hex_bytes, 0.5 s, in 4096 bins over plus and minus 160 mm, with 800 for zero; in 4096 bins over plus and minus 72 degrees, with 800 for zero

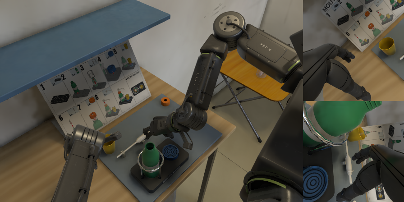R 11 707 538, 2 93 36, -100 0 7, 75, tips 13 -5 105, 20 83 106, 5 83 106, -9 34 55, -19 34 49. L -205 617 403, 0 100 0, 62 0 -78, 78, tips 13 6 105, 20 -85 106, 5 -84 105, -9 -33 55, -18 -33 50. Base. Camera 800, -2 70 71, 100 3 0

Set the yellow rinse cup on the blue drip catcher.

79ADAB7B584596293C0F58008008008008008008008008008007F980D8017F2802800800800800800800098800800800800800800800800800800800800800800800800800800
